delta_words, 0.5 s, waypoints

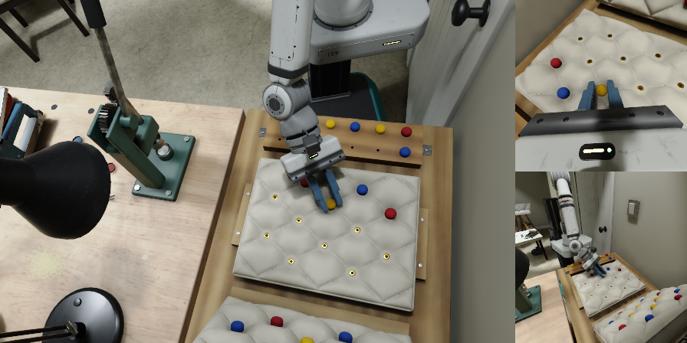R 27 715 269, 30 66 -69, -92 0 -40, 20. Camera 738, -15 89 43, 99 16 0

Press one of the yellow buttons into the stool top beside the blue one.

R up 5 near 1 tipaway 1 open 15
